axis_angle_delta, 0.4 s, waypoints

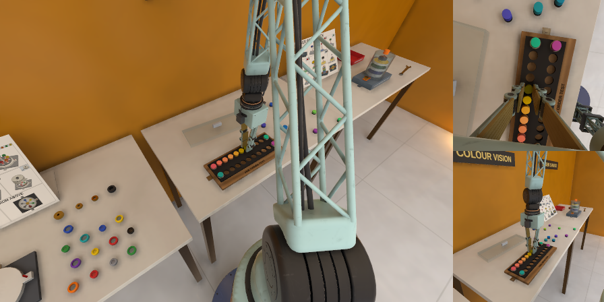R 537 -306 908, 0 0 -100, -100 0 0, 23. Camera 44 165 1645, 53 -38 -76, -58 -81 0

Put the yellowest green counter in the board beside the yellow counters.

position: 0.0 0.0 -0.1; rotation: -0.33 0.00 -0.94 0.5; gripper: 3.8
